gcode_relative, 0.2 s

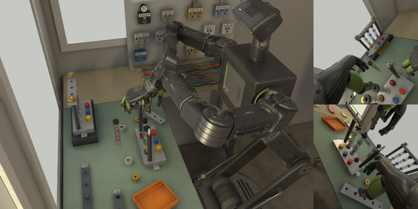R 393 -153 99, 3 2 -100, 87 50 4, 51, tips 14 14 124, 24 79 125, 7 80 126, -10 41 66, -21 39 59. L 491 -21 208, 4 -2 -100, -94 34 -4, 39, tips 15 -20 124, 24 -74 126, 6 -74 125, -10 -40 66, -21 -39 59. Base. Camera 625 874 959, -18 -76 -63, -97 24 0

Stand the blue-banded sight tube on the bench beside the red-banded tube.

T1 G91 G1 X0.0 Y0.0 Z0.0 A0.0 B0.0 C0.0 S50.9
T2 G91 G1 X-19.3 Y9.8 Z-17.5 A0.0 B0.0 C0.0 S39.5
